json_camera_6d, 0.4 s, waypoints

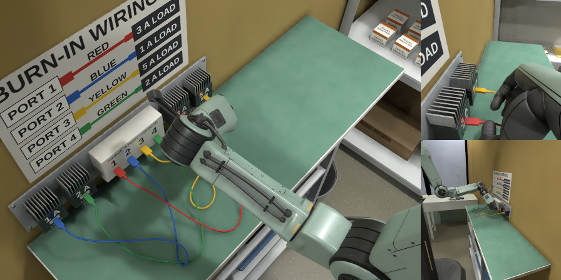R -32 -42 1032, -34 15 93, 79 -49 37, 10, tips 23 36 129, 24 77 130, 8 53 89, -13 48 79. Base. Camera 928, 0 -57 -82
{"arm": {"position": [-0.032, -0.042, 1.032], "rotation": [-0.509, -0.859, -0.052, 0.790, -0.490, 0.369], "gripper": 0.010, "thumb": [0.023, 0.036, 0.129], "index": [0.024, 0.077, 0.130], "middle": [0.008, 0.053, 0.089], "ring": [-0.013, 0.048, 0.079]}, "base": [0.000, 0.000, 0.000]}

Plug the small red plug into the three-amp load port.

{"arm": {"position": [-0.053, -0.044, 1.065], "rotation": [-0.574, -0.814, -0.086, 0.725, -0.555, 0.408], "gripper": 0.008, "thumb": [0.023, 0.036, 0.128], "index": [0.024, 0.075, 0.130], "middle": [0.008, 0.052, 0.090], "ring": [-0.013, 0.048, 0.080]}, "base": [0.000, 0.000, 0.000]}
